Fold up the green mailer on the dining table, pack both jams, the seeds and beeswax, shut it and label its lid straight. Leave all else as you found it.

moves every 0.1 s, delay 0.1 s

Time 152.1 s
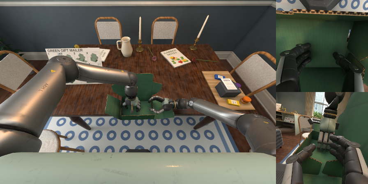C555 R520665337400501496496475597037t500474644i523529646m500529647r477529646e610606282 L485682343498600501400498499061t500540645i523462647m500461647r477462647e429570324 E500555

Rt500494501
Rt500493501r500499501 Lm500496501
hold
Rt500492501
Rt500492501
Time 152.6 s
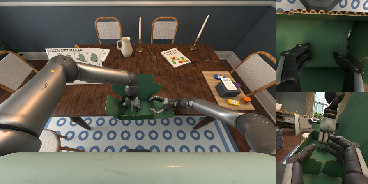C555 R520665337400501496496475597038t500473645i523528646m500528647r477528647e610606283 L485682343498600501400498499061t500540645i523462647m500461647r477462647e429570324 E500555

R501512498t500491501 L499509498
R501511498 L500505498500500502500m500496501r500499500
R501510498r500500499 L500501499i500490501
R501510497t500492501 L501497499501500501500m500498501
L501484498501500500500i500494500m500501500
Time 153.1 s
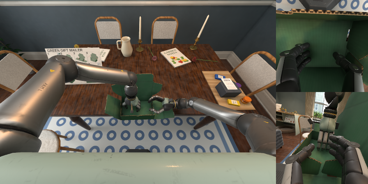C556 R520665337400501496496475597041t500470645i523528646m500528647r477526647e610605282 L485681342498600500400498500064t500540645i523456648m500458648r477462647e429570323 E500555

Rr500502500 L498464495i500505499m500503499
L495453494500499499500i500508499m500504499
Rt500494500r500502500 L494451493i500508499e483469500
Rr500502500 L489455494499499498500t500503500i500502500m500498500r500497500e478469497
Rt500495500 L480459496499499496500
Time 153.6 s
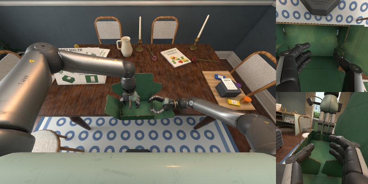C556 R520665337400500496496475597041t500469645i523528646m500528647r477528646e610605281 L483659339500600501400500499060t500540645i523460647m500461647r477461647e421559324 E500555

L469466498500499493500i500499500r500498500
L459473498500500490500
L454480499499501488500
Rt500495500 L451486499499500487500
Rr500501501 L450494499499500486500
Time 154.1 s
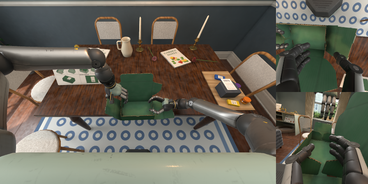C556 R520666337400500496496474597041t500470645i523528646m500528647r477528646e610606282 L464643338518598501402518498065t500542645i523459647m500459647r477459647e392550312 E500555

L450501498500500484500
L452507499500500483500
Rr500499500 L456511499500500484500
L463517500500500483500
L468525500499500482500
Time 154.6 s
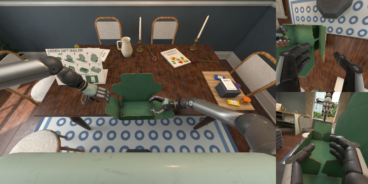C556 R521666337400501496496474597040t500470645i523528646m500528647r477529647e610606282 L439645337546589501411546499066t500542645i523459647m500459647r477459647e364556284 E500555

L473530500499500482500
L477533500500500482500
L484534499501499482500e500516499
Rr500499500 L493536499501499483500
Rr500499499 L508533500500500486500
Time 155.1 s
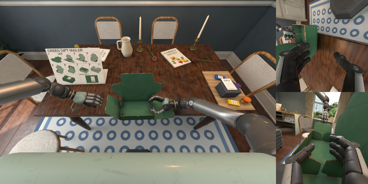C556 R521664337400501496496475597040t500470645i523528646m500528647r477529647e611605282 L426660337574568502432574499066t500542645i523459647m500459647r477459647e360563275 E500555

L527529500500500490500
Rr500499499 L540519500501499494500
L548507500
L552496500
L552492500e509503513
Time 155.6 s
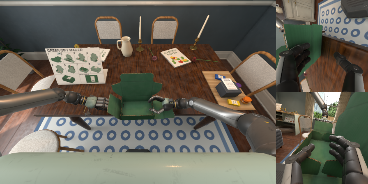C556 R520664337400501496496475597041t500470645i523528646m500528647r477527646e611605282 L444670338582557502443582499066t500542645i523459647m500459647r477459647e366575281 E500555

Rt500495501 L540494500
L519497500
Rr500501501 Lr500499500
Lm500499500
Lr500498500
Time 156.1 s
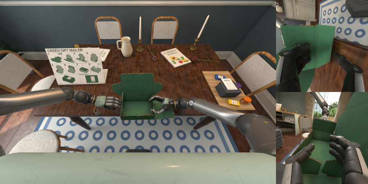C556 R521665337400501496496475597041t500470645i523528646m500528647r477528646e611605282 L457668338582557502443582499065t500542645i523459647m500460647r477460647e368576285 E500555

L502501500
L516497500500500503500r500497500
L535492500500501507500
L539495500500501511500m500498500
L530504499500500515500i500499500m500497500
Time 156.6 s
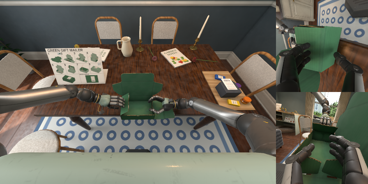C556 R521665337400501496496475597041t500470645i523528646m500528647r477528647e611605282 L466665338578562502438578499064t500542645i523460647m500460647r477458647e370576287 E500555

L517508499500500516500r500501500
L509508499500500515500m500499500
L507509499500500514500m500501500e516491521
Rr500499499 L506508499500501514500m500501500e517493520
L504507500500501514500m500504500r500504500e517495518
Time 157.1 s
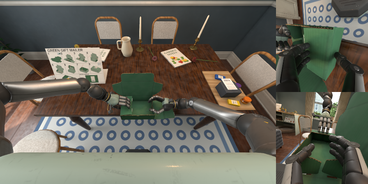C556 R520664337400501496496475597041t500470645i523528646m500528647r477528647e611605282 L472668338558581502419558499068t500544645i523459647m500458647r477459647e378572298 E500555

Rt500496500 L503507500500500513500t500494500i500503500m500503500r500503500e518494518
L503508499499500513500m500502500
L502508499499500514500t500493500i500504500
L502508500500500514500t500494499i500504500m500502500r500503500
L502508500500500513500t500494500i500504500m500503500r500503500
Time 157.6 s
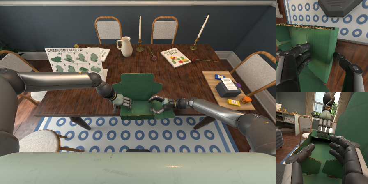C556 R520664337400500496496475597040t500471645i523528646m500528647r477528646e611605282 L472671338537593501407537499061t500540645i523461646m500461646r477461646e387570307 E500555

L501508500500500513500i500504500m500505500r500504500
Rr500500501 L501509500500500514500t500495500i500504500r500504500
L501509500500500513500t500495500i500504500m500504500r500504500
L500508500500500512500t500495499r500504500
Rt500495500 L498508500500500510500t500494499i500503500m500503500
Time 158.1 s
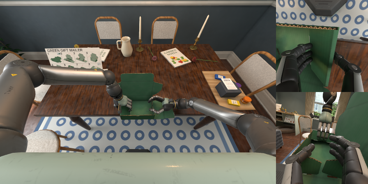C556 R520664337400500496496475597040t500471645i523528646m500528647r477528647e611605282 L472675338514599501401514499052t500536645i523466646m500466646r477466646e401568316 E500555

L497509500500500509500i500503500r500503500
L497509499500500507500t500495500i500503500m500503500
L497508499500500505500t500496500i500504500m500503500r500503500
L496507499500499504500m500503500r500503500
L495507499t500497500i500504500m500503500r500504500
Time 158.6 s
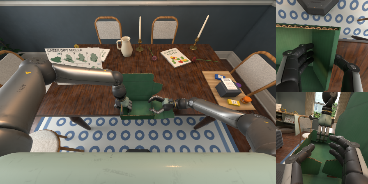C556 R520664337400500496496475597040t500470645i523528646m500528647r477528647e610605281 L471678338502600501400502498043t500530644i523470646m500469646r477470646e410569319 E500555

Rr500500499 L495507500t500496500m500503500
Rt500495501 L495506500i500503500m500503500r500503500
Lt500496500i500503500m500503500r500503500
L499503500i500503500m500503500r500503500
Lt500497500i500503500m500503500r500503500
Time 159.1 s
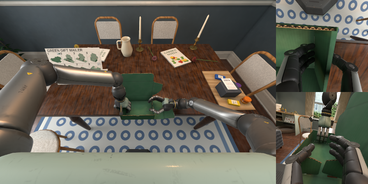C556 R520664337400500496496475597041t500470645i523528646m500528647r477528646e611605281 L469680338500600501400500498035t500526644i523473646m500473646r477474646e410570319 E500555

Lt500497500i500503500m500503500r500503500
R500501500500500500500 Li500503500m500503500r500503500
Lt500497500i500504500m500504500r500503500
Lt500496499i500504500r500504500
Rt500499500r500500501 Lt500494498i500504499m500504499r500504499
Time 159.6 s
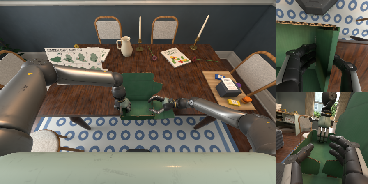C556 R520664337400501496496476597044t500467645i523528646m500528647r477528646e611605281 L469680338500600500400500498029t500523644i523477646m500477646r477477646e410570319 E500555

Lt500493498i500504499m500504499r500504499
Rt500501499m500499499 Lt500492498i500504499m500504499r500504499
Rt500509498i500496499m500496499r500496499 Lt500492498i500504499r500504499
R500504498t500514496i500493499m500493498r500493498 Lt500491497i500504499m500504499r500504499
R500508497502500501500t500515496i500493499m500493499r500493498 L500500499t500491497i500505499m500504499r500504499
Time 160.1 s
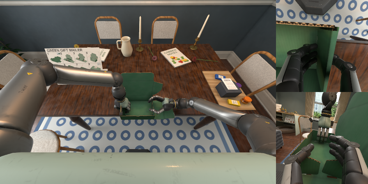C556 R520664336400501496496475597039t500470645i523526646m500527646r477527647e611605281 L469680338500600501400500498023t500520644i523480646m500480646r477480646e410570319 E500555

R500510497t500509498i500497500m500496500 Lt500490497m500504499r500504499
Rt500501500i500501500m500501500r500499500 L501501499t500490497i500505499m500504499r500505499
Rt500496502i500503501m500503501r500502501 L502502499499500500500t500489496i500505499m500504499
Rt500493503i500504501m500504501r500503501 Lt500489496i500505499m500505499r500505499
Rr500503501 Lt500488496i500505499
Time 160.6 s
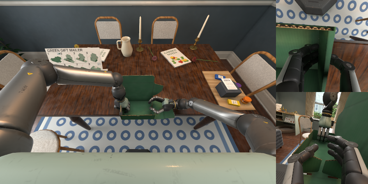C556 R520665336400500496496474597025t500481642i523524646m500523646r477523646e610606281 L468680338499600500400499498016t500517643i523484645m500484645r477484645e410570319 E500555

Rt500493501m500503500 Lt500487495m500504499r500504499
Rt500494501i500502500m500502500r500502500 Lt500486495i500504499r500504499
Rt500494501r500502500 Lt500485494i500504499m500504499r500504499
Rt500494501 Lt500485494i500505499r500504499
L503500499t500485494i500505499m500504499r500505499
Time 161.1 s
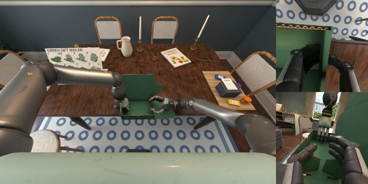C556 R520665336400500496496474597032t500477644i523527646m500526646r477526646e611605281 L468680338499600500400499498008t500514642i523487644m500487644r477488644e411570319 E500555

Rm500501500 L502499499t500485494i500505499m500504499r500505499
L502499499t500485493i500505499m500505499r500505499
Rt500495501r500501500 L501500500t500484493i500507498m500506499r500506498
L500500500t500483492i500508497r500507498
L499500499i500509497m500507498r500508498
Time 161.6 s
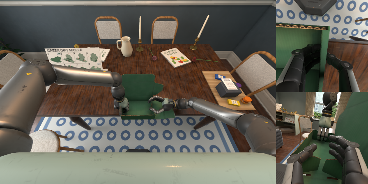C556 R520665337400500495496474597033t500477644i523527646m500527646r477527646e610605281 L468680338500600500400500498004t500511642i523489645m500489645r477489645e410570319 E500555

L499499499t500482491i500510496m500508497r500509497
Ri500501500 Lt500481490i500511496m500509496r500510496
Rt500495501 Lt500480490i500512496m500510497r500511496
Lt500480489i500512495m500511496
hold
Lt500478488i500514495m500512496r500512495
hold
Lt500477487i500514494m500512495r500513495
hold
L498500499
hold
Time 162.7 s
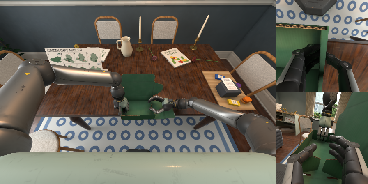C556 R520665337400500495496474597033t500476644i523528646m500527646r477527646e610605282 L467680338500600500400500498003t500510643i523489646m500489646r477490646e409570318 E500555

L498501500
hold
Lt500476486i500515493m500513494r500514494
hold
L498503500
L498505500
L498506499
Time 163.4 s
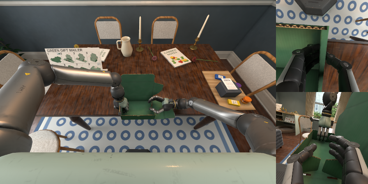C556 R520665337400500495496474597033t500476644i523528646m500527646r477527646e610605282 L467680338500600500400500498003t500510643i523489646m500489646r477489646e408570318 E500555

L498506499
L498508499500500500500
L498509499
L498509499
hold
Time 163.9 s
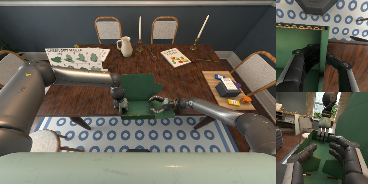C555 R520665337400500495496474596033t500477644i523528646m500527646r477527646e610606282 L467681338501600500400501497003t500510643i523489645m500489645r477490645e408571319 E500555

hold
L498510499
L498511499
L498512499
L498513499
L498514499
L498515499
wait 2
L498513499t500487494i500507498m500507498r500507498
L498511499t500499500i500501500m500501500r500501500
L498509499t500501500i500499500m500499500r500499500
L498507499
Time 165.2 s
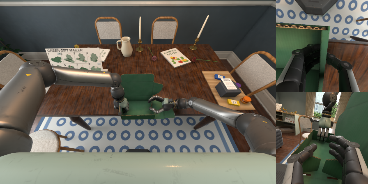C555 R520665337400500495496474596033t500477644i523528646m500527646r477527646e610606283 L467681339501600500400501498004t500511642i523489645m500489645r477490645e408571319 E500555

L499502499t500501500i500499500m500499500r500499500
L499498499501500500500m500499500r500499500
L499495499505500500500t500503500i500497500m500497500r500497500
L499493499510500500500
L499492499514500501500t500502499
